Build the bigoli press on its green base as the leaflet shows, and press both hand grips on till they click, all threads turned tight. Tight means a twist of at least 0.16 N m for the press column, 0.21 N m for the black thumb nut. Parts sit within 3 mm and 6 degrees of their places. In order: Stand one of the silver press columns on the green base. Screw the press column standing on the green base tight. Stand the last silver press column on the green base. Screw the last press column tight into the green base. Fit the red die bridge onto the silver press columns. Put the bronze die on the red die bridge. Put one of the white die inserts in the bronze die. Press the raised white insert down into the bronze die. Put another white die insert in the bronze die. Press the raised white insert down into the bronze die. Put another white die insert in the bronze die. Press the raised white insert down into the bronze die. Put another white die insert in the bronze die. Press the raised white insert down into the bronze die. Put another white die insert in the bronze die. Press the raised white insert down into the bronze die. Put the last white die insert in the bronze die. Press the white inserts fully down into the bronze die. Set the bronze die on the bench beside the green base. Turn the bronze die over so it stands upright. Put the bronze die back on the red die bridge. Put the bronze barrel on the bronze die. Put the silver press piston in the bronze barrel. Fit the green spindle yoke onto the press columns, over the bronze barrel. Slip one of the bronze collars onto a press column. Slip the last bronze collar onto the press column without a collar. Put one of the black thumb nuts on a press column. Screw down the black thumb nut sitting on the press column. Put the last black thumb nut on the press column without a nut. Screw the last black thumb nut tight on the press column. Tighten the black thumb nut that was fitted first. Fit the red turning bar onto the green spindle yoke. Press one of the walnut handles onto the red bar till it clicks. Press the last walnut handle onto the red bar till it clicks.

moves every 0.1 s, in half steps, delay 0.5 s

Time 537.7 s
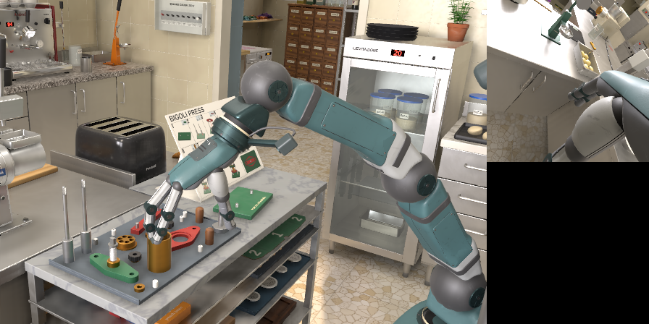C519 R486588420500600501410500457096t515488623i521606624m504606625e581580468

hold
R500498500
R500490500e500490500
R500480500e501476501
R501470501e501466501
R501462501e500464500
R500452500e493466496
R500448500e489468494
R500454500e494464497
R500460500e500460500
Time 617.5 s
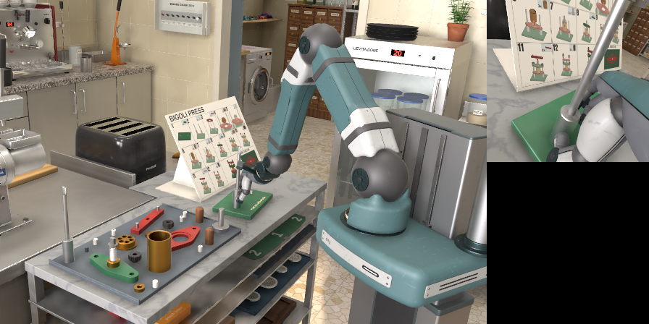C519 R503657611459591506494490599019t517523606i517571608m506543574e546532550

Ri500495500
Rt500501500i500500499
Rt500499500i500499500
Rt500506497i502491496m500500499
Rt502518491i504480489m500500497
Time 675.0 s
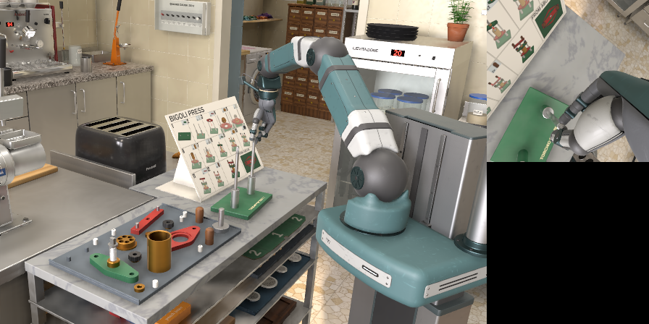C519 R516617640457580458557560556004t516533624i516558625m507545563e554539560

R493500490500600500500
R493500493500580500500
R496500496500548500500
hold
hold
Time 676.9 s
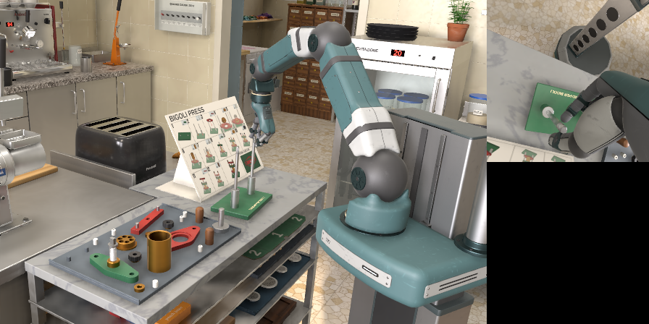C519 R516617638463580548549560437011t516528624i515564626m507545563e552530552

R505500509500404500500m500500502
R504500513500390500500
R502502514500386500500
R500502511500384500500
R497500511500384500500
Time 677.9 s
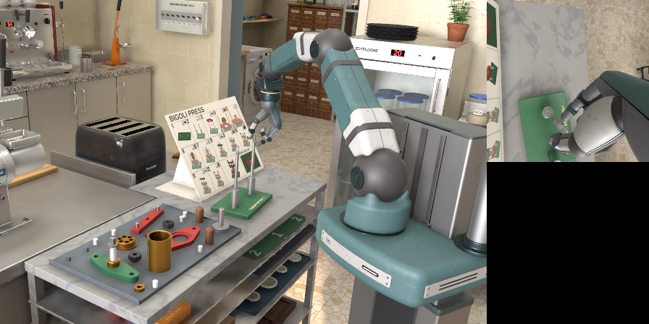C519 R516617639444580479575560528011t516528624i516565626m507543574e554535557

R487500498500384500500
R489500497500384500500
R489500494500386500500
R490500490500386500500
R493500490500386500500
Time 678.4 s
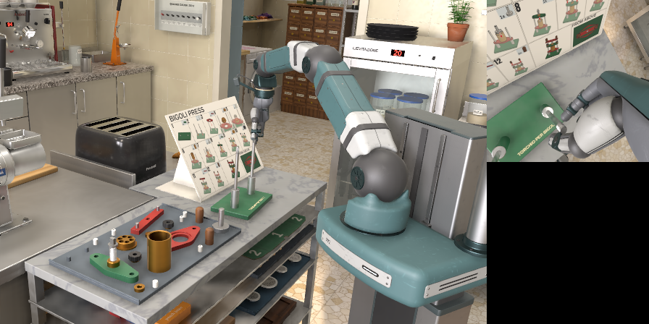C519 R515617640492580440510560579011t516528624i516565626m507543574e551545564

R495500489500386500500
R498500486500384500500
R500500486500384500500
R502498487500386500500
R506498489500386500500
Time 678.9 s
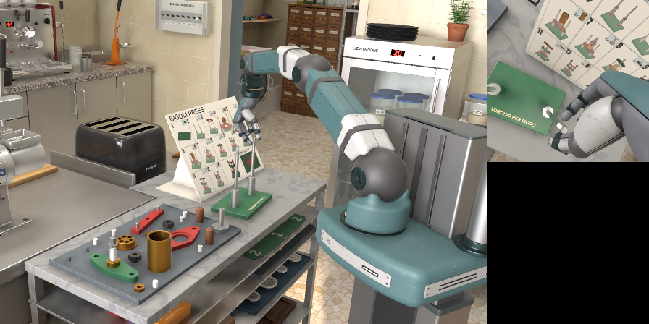C519 R514617639549580465435560546011t516528624i516565626m507543574e546551566

R509500489500384500500
R510500490499384499500
R511498495499384499500
R511498498500392500500t499505500i500495500
R510500499500408500500
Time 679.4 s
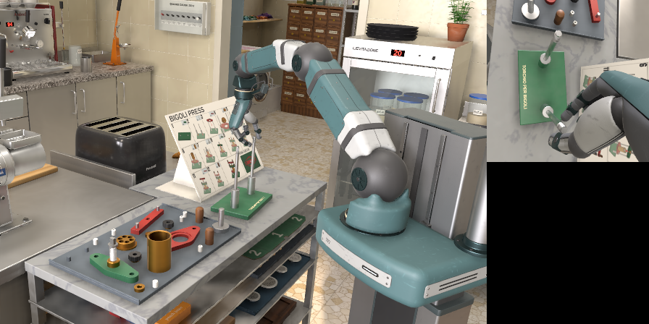C519 R514617638553580528429560464011t516528624i516565626m507543574e544543560

R507500499500436500500t499505500i500494500
R503500500500470500500t500501500i500494500
R500500500500492500500t500504499i500496499
Rt501509497i502491497m500500498
Rt501515495i502487495m500500497
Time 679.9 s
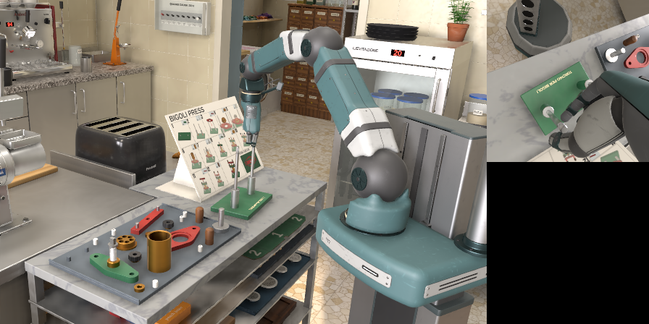C519 R515617638503580560496560420008t515530625i516563626m507543574e548534553

Rt501515495i502486495m500500497
Rt501515496i502486495m500500497
R497500500500514500500m500500497
R494500500500544500500m500500497
R490500501500574500500t501515495m500500497
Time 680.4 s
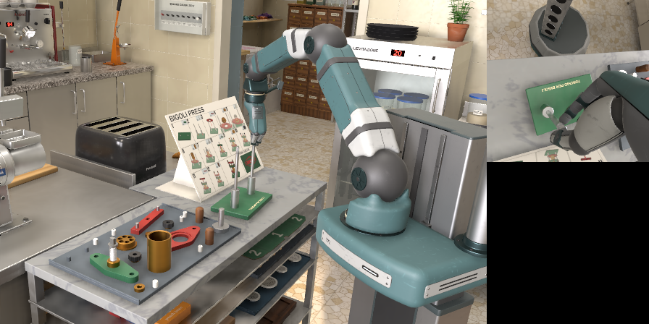C519 R515617638490580560513560421004t515532624i516559626m507543573e550532552

R489500502500598500500
R489500505503610500500m500500497
R488500508503614500500
R488500511503614500500
R493500513501616501500t504514496m500501498
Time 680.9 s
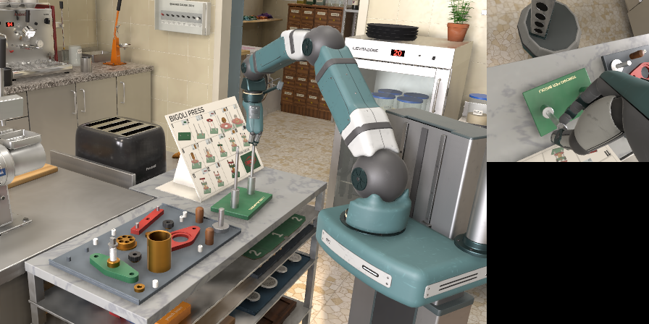C519 R515617638504580560495560420003t515533624i516559625m507543568e549533553

R495500515501616501500
R498500516500616500500
R502500514500616500500
R505500514501616501500
R508500512501614501500
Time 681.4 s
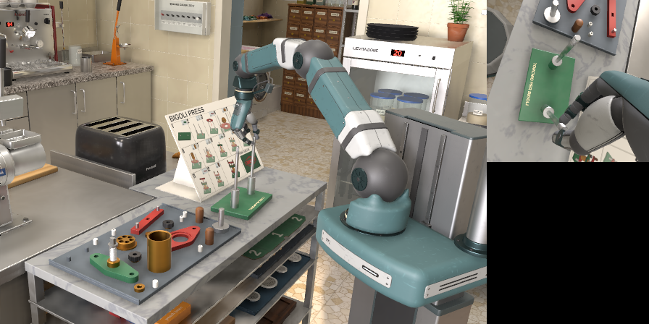C519 R514617638554580527429560464003t513533624i516559625m507544565e545542559

R512500510500616500500
R513500507500616500500t504515495m500501499
R515500505500616500500
R516500502500616500500
R514500498500616500500
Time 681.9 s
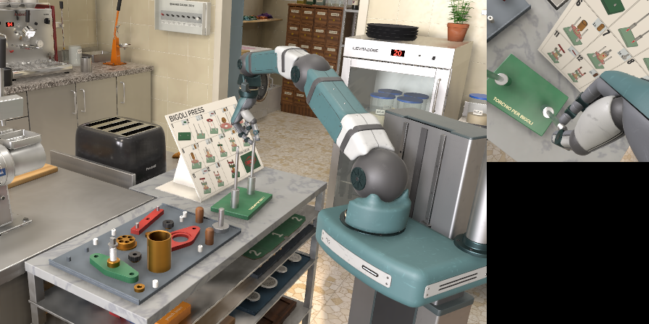C519 R514617639549580465435560547004t514533624i516558625m507545563e545551566

R514500495500616500500
R513500493497616500500
R510500490497614500500
R509500489500614500500
R506500486500616500500t505514496i502489496
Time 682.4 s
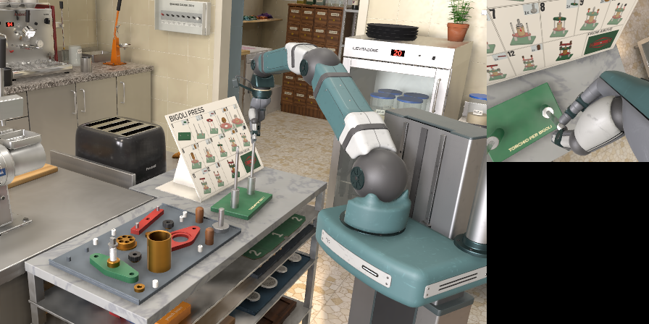C519 R515617640491580441511560579004t514533624i516558625m507546563e550547565

R503500486497616500500t505515496i502488496
R500500486497614500500t504514496i501489496
R496500487500614500500t504513496i501491497
R495500489500608500500t504511497i501492498
R493500490499592499500t504510497i501493498
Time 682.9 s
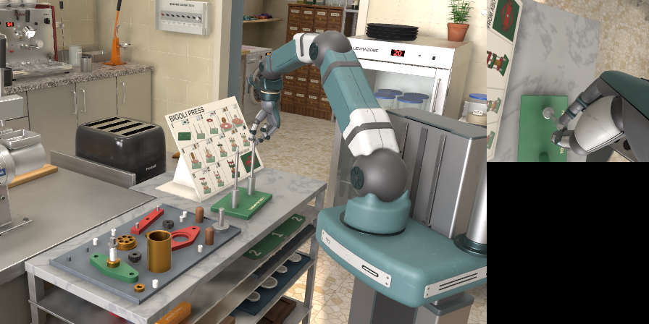C519 R516617639443580481575560527004t514533624i516558625m507546563e554536558

R495500494499566499500t503511497i501491497
R496500498500530500500t503513496i502490496
Rt503514496i502489496
Rt503516495i502488496
hold
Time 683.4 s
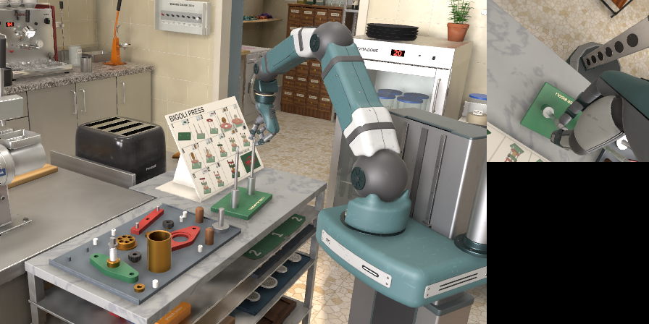C519 R516617638454580539561560448005t515532624i516559625m507546563e553530552

Rt502508498i501493498
Rt500501500i500499500
Rt500498500i500502500
Rt500496500i500504500
R500500500t500496500
hold
R500500500500502500500t500499500m500500501
Ri499501500m500499505
R501500501500486500500i499502500m500498507
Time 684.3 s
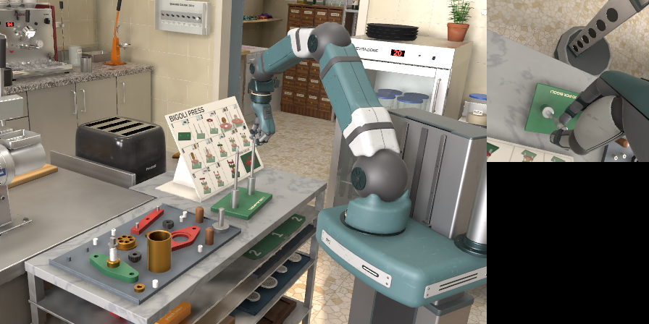C519 R516617638463580547549560437006t515531625i516560626m507546563e552531552

R504500504500456500500m499499507
R505498506500426500500m499501504
R505500509500402500500m500501503
R505500511500390500500m500500502
R502500511500386500500m500500502
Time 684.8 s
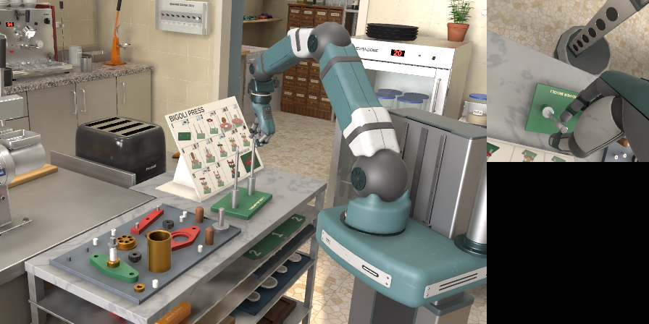C519 R516617638464580548548560436011t515528625i516564626m507545564e552531552

R500500511501386501500m500500502
R497500511501386501500
R494500511500384500500m500499501
R491500511500384500500m500499501
R488500508500384500500
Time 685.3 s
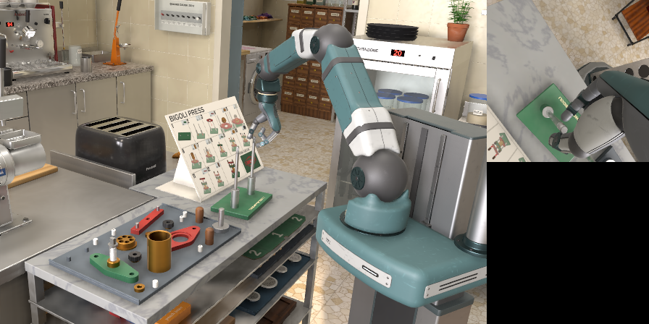C519 R516617639441580511578560485012t515528625i515565626m506544572e554532554

R487500504500384500500
R487500501501386501500
R487500498501386501500
R487500495500384500500
R490500493500384500500
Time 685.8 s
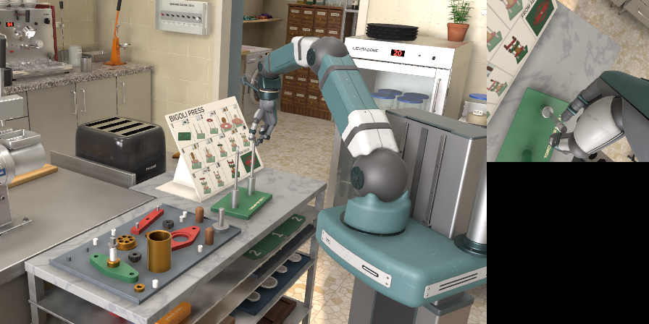C519 R516617640462580453550560562011t515528625i515565626m506544574e553541562

R490500493500384500500
R493498490500384500500
R496500487500386500500
R498500486500386500500
R499500487500384500500
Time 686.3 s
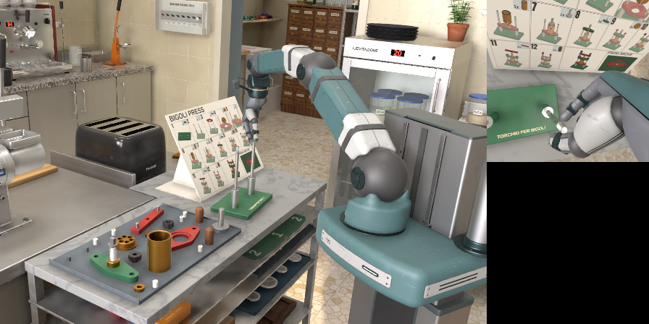C519 R515617640524580445468560573011t515528625i515565626m506543574e548550567

R502498487500386500500
R506498489499386499500
R509500489499386499500
R509500492500384500500
R510498493500384500500
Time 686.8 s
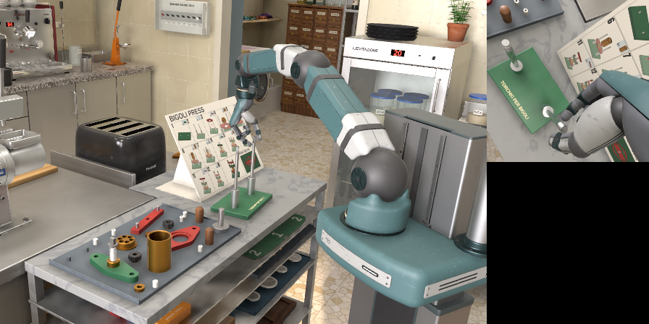C519 R514617639560580496420560505011t515528625i515565626m506543574e544548563

R513498496500392500500t500506500i500495500
R510500499500408500500
R507500502500434500500i500494500
R503500500499470499500t499500500
Rt500505498i501495498
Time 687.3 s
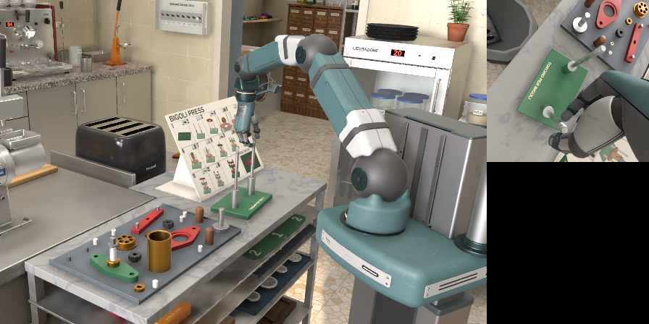C519 R515618638531580551458560432011t515528625i515565626m506543574e546537556

R500500500500500500500t500510497i501491497m500500497
R500500500t501513496i502489496
Rt500508498i501493498m500500497
Rt500505499i501496499m500500497
R499500499500514500500m500500497
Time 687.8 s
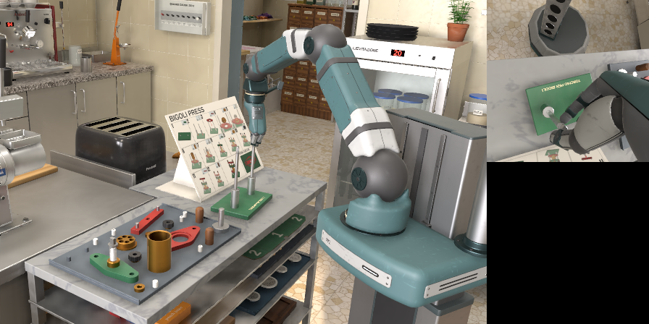C519 R515617638490580559513560421005t516532625i515561626m506543574e550532552

R494500500500544500500m500500497
R490500501500574500500m500500497
R489500502500598500500
R489500505501612501500
R488502508501616501500
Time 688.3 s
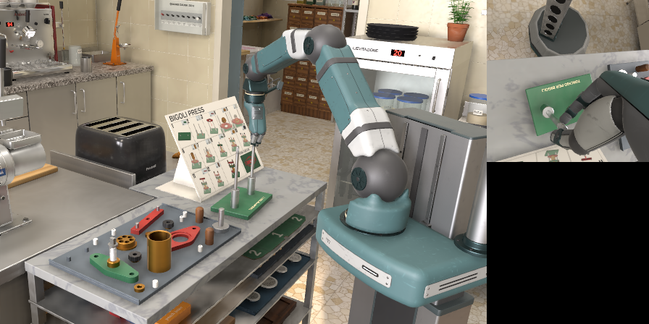C519 R515617638490580559513560421004t516533624i516560625m507544571e550532552

R491500511500616500500t502507498i500495498m500501499
R494500511500616500500t503507498
R497502511501616501500m500501498
R501500513501616501500
R504500513500616500500t504507498i500496499
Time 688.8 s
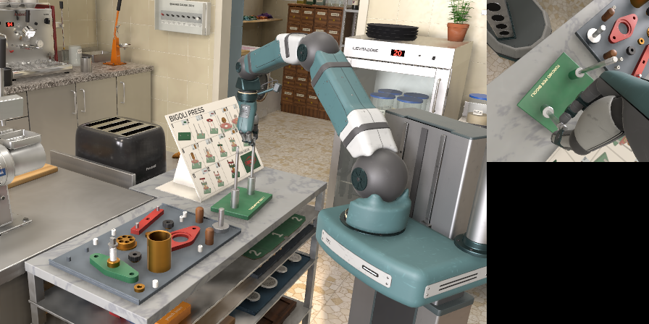C519 R515617638533580551457560433004t514533624i516560625m507544567e546537556

R505502511500616500500
R507500510500616500500t504507498i501495499
R510500507500616500500t504508498i501495499
R511500506500616500500m500500499
R511500503500616500500t504509498i501494498
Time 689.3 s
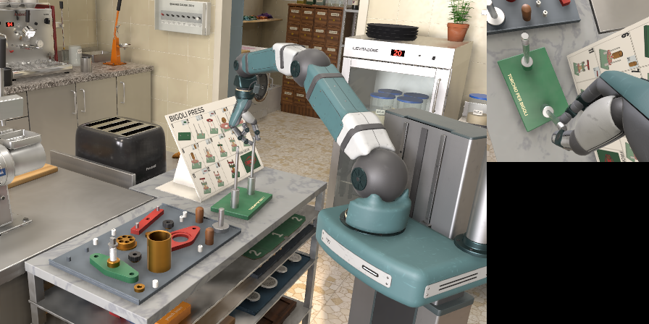C519 R514617639560580494421560507004t514533624i516560625m507545565e544548564

R511500500500616500500i500494498m500500499
R513500499500616500500i500493498m500500499
R510500496500608500500t504511497
R509500495500592500500i501493498
R504500496500566500500i501492498
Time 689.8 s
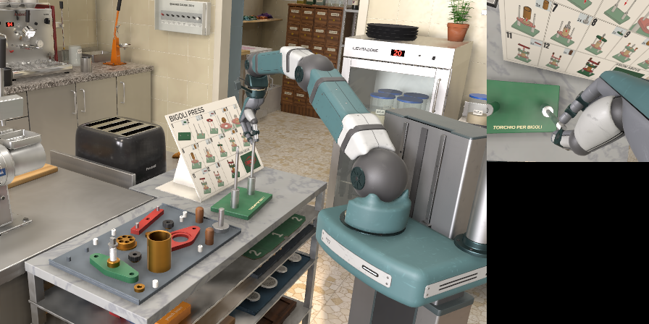C519 R515617640522580444471561574004t515533624i516560625m507545564e548551567

R501500499500532500500t504513496i501491497
hold
hold
Rt504510497i501493498
Rt501504499i500497499
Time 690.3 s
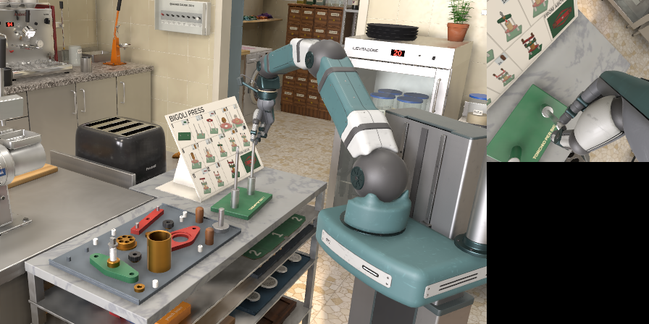C519 R516617639464580452547560564004t515533624i516559625m507545563e553541562

Rt500499500i500501500
Rt500497500i500503500
Rt501497500i500504500
hold
Rt500498500m500500501
Rt500499500m500501503
R500500500500498500500i500501500m500498507
R499500501500484500500m500499504
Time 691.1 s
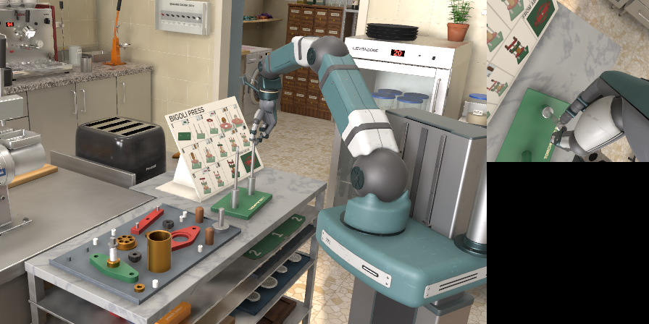C519 R516617639458580457556560557007t514531625i516561625m507545563e553539561

R497500503500464500500i499501500m500497505
R494500503500446500500m500499504
R494500503500438500500
R494500503500442500500
R496498501503452500500t500495500i500505500m499501502
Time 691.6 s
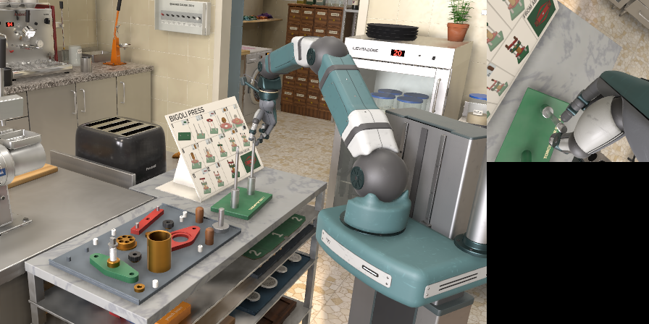C519 R516618639459580456555560558010t515528624i516564625m507544568e553539561

R497498497522478506500t500491500i500509500
R502496493543504517500
R508494485556516524500
R509496486559516527500m500500501
R506500489560514529500
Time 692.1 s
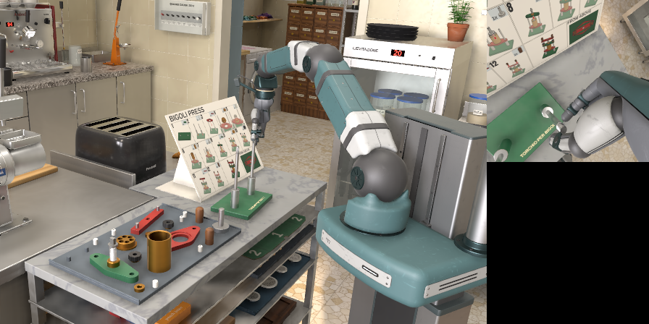C519 R515618640485580442520560577010t515528624i515565625m507542572e552544564

R506502489561512530500
R506500489547508524500
hold
R500502503504500502500
hold
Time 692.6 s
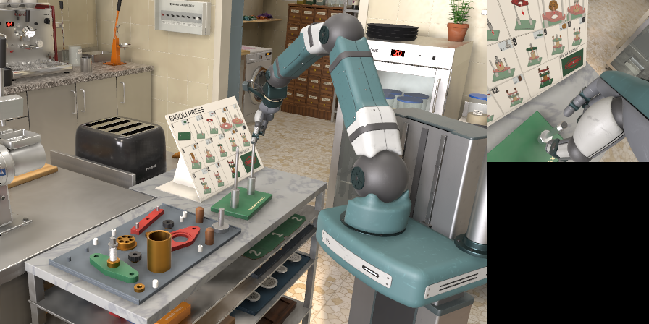C519 R515617639468593482516524596024t515520624i515574625m506543574e558525548

hold
Rt500498500i500502501
Rt500491501i500510502
Rt500480501i500521501
Rt500474499i500526498
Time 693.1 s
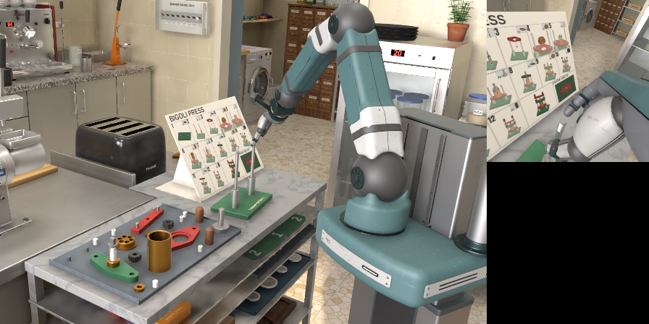C519 R516618639456589508519500598024t515520624i515574625m506543574e561519539

Rt500477498i500520497
hold
hold
hold
hold
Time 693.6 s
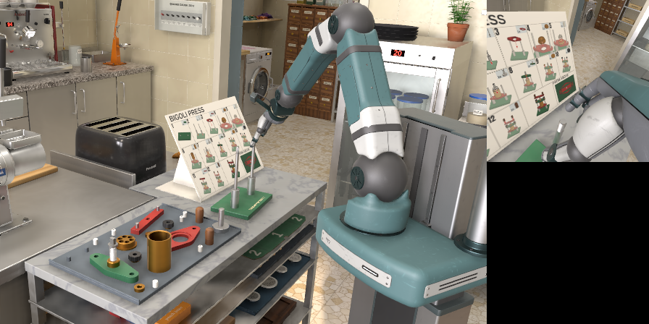C519 R516617639456589508519500598045t515506626i515590627m506543574e561519539

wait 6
R500514500t500515501i500489501
R499532501t500517499i500488501
R497544500t500515496i500488499
R497550500t500511490i500489489
R497552500t501511485i501486483
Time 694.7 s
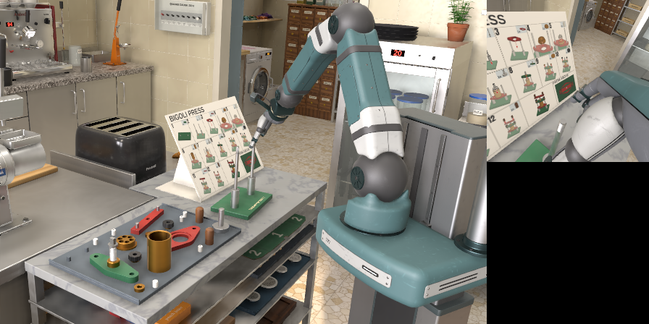C519 R516617639456589508519500598071t515488623i515604624m506543574e561519539

R497552500t501511487i501489485
R499554501t501508492i502491492
R499554501t500503497i500497498
R499552501503498500500t500503499
R499550501503496497500t500503499i500498499m500500499
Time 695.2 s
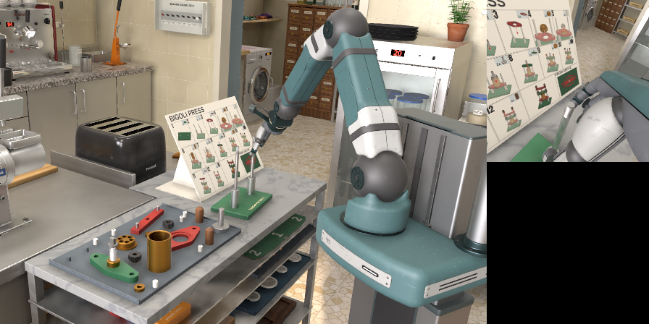C519 R515628639456589508519500598039t515509617i515584619m506543574e559522544

R500552500504494496500t500503500i500498500m500501500
R500552500507492493500t500501500i500497500m500500499
R499546499509490492500i500499500m500500501
R499538499510490493500t500500499i500498499m500500499
R500530500509492495500t501500500i500501500m500500501
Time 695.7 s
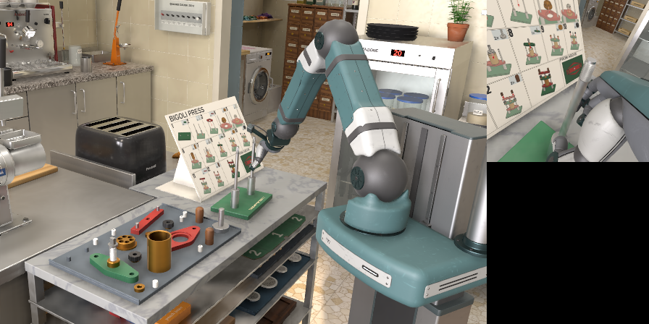C519 R515642639456589509518499598025t516519607i516575608m506543574e556529552

R500520500504494496500
R501516499
hold
hold
R499500501500500500500
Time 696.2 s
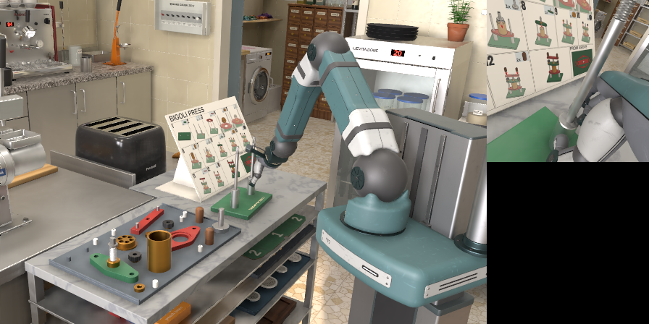C519 R514654639460591512509491599021t516521606i517571607m506544573e553537558

R499500501t500505500i500495500
Rm500500501
Ri501495500
Rt500502500i501495500
Ri501495500
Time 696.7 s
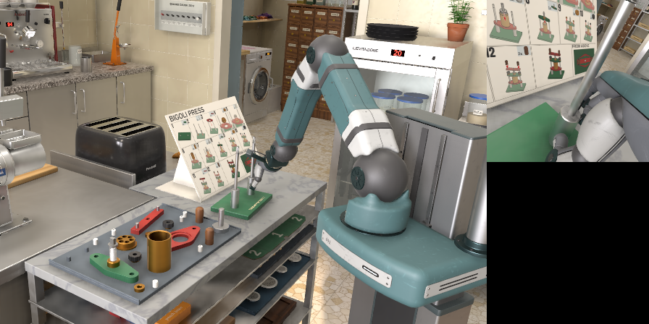C519 R515657639462592512507490599022t517521606i517573607m506543574e553538560

Rt500502500i500495500
Rt500503500i499500500
Rt500500499i500499500
Rt501510496i502489495m500500499
Rt502521490i504479487m500500497
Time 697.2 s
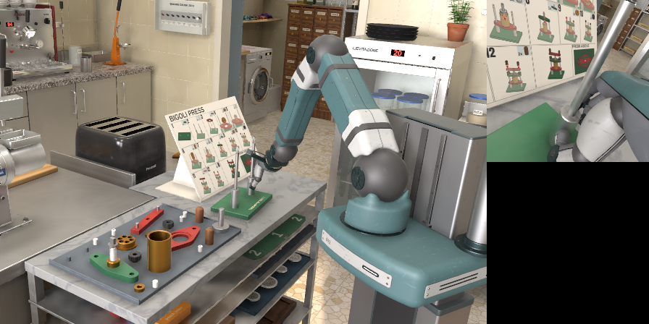C519 R515657639462592512507490599013t517526607i518566608m506543574e553538560

Rt503528484i506473481
Rt504528484m500500497
R499500501500500500500t504529484i505472480m500500497
R499500501490506504500m500500497
R500500503480514508500t505528483m500500497
R500502503478520512500
R499502501484522515500m500500497
